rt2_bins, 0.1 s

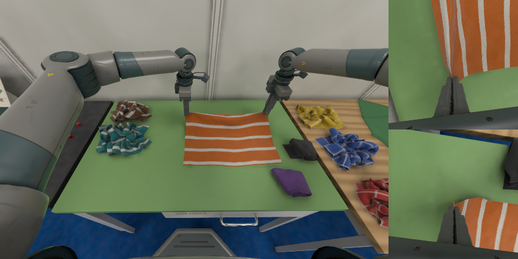R 686 -364 886, 0 0 -100, -100 -1 0, 3. L 682 38 886, 1 0 -100, -100 -1 -1, 3. Base. Head 0 48. Camera 136 -1 1371, 67 0 -75, 0 -100 0

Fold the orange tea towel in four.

0 128 128 128 128 128 128 252 128 128 128 128 128 128 254 128 128 128 128 128
